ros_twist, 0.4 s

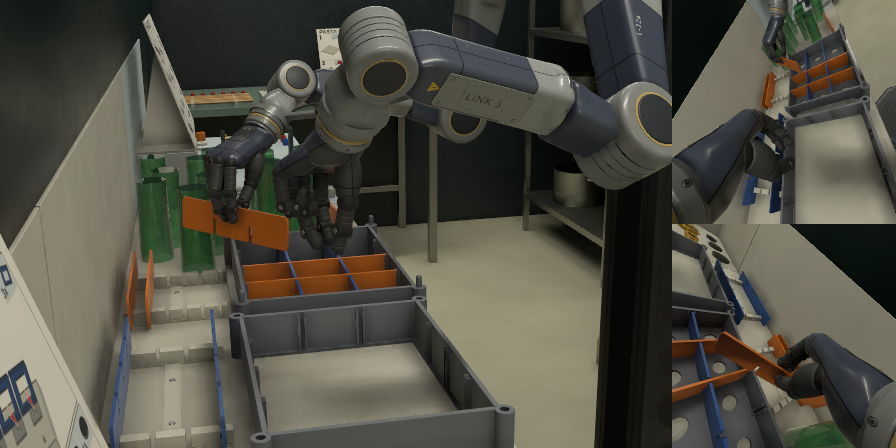R 552 -53 124, 18 16 -97, 72 65 24, 0, tips 15 40 124, 23 54 126, 7 54 125, -10 42 56, -22 42 51. L 466 335 192, 0 0 -100, -42 91 0, 15, tips 15 -32 124, 24 -62 125, 6 -61 125, -10 -40 66, -22 -39 60. Base. Camera 609 1262 475, -15 -95 -27, -99 17 -3

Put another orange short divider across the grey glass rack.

right_twist: {linear: {x: -0.093, y: -0.024, z: 0.000}, angular: {x: -0.02, y: 0.04, z: 0.67}}
right_gripper: {position: 0.000}
right_thumb: {thumb_x: 0.000, thumb_y: 0.000, thumb_z: 0.000}
right_index: {index_x: 0.000, index_y: 0.000, index_z: 0.000}
right_middle: {middle_x: 0.000, middle_y: 0.000, middle_z: 0.000}
right_ring: {ring_x: 0.000, ring_y: 0.000, ring_z: 0.000}
right_little: {little_x: 0.000, little_y: 0.000, little_z: 0.000}
left_twist: {linear: {x: 0.000, y: 0.000, z: 0.000}, angular: {x: 0.00, y: 0.00, z: 0.00}}
left_gripper: {position: 0.015}
left_thumb: {thumb_x: 0.000, thumb_y: 0.000, thumb_z: 0.000}
left_index: {index_x: 0.000, index_y: 0.000, index_z: 0.000}
left_middle: {middle_x: 0.000, middle_y: 0.000, middle_z: 0.000}
left_ring: {ring_x: 0.000, ring_y: 0.000, ring_z: 0.000}
left_little: {little_x: 0.000, little_y: 0.000, little_z: 0.000}
cmd_vel: {linear: {x: 0.000, y: 0.000}, angular: {z: 0.000}}
